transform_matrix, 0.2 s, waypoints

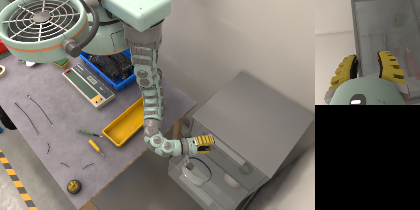R 609 17 184, 59 80 -10, 0 -13 -99, 45. Camera 757 -440 1087, -41 40 -82, 71 71 0
matrix: 0.806 0.001 0.591 0.609 -0.587 -0.126 0.800 0.017 0.075 -0.992 -0.101 0.184; gripper: 0.045

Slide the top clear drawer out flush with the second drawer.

matrix: 0.804 0.000 0.594 0.611 -0.589 -0.126 0.798 0.029 0.075 -0.992 -0.101 0.183; gripper: 0.044
